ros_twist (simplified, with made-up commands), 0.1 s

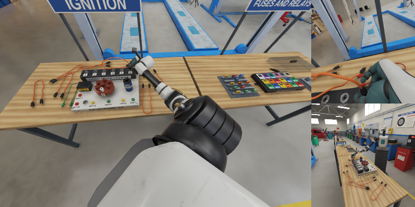R 628 -496 127, 69 42 -60, 50 -87 -3, 16, tips 15 25 124, 15 68 125, 6 44 74, -10 40 66, -22 39 60. Base. Head -52 55. Camera 51 -62 640, 32 -45 -83, -79 -61 3

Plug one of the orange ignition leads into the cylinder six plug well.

twist: {linear: {x: -0.014, y: 0.003, z: 0.001}, angular: {x: -0.04, y: -0.08, z: 0.00}}
gripper: {position: 0.014}
thumb: {thumb_x: 0.001, thumb_y: 0.019, thumb_z: 0.000}
index: {index_x: -0.002, index_y: -0.024, index_z: 0.003}
middle: {middle_x: 0.000, middle_y: 0.000, middle_z: 0.000}
ring: {ring_x: 0.000, ring_y: 0.000, ring_z: 0.000}
little: {little_x: 0.000, little_y: 0.000, little_z: 0.000}
cmd_vel: {linear: {x: 0.000, y: 0.000}, angular: {z: 0.00}}
head: {pan: 0.00, tilt: 0.00}
